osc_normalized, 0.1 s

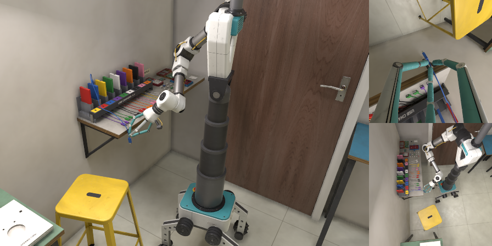R 436 90 801, 63 20 -75, 58 51 63, 12, tips 0 -13 199, 11 6 199, -11 6 199. Base. Camera -278 1327 1737, 27 -81 -52, -94 -34 4

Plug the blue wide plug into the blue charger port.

[0.014, 0.001, -0.019, 0.075, 0.043, -0.173, 0.84, 0.000, 0.000, 0.000, 0.000, 0.000, 0.000, 0.000, 0.000, 0.000, 0.000, 0.000, 0.000]
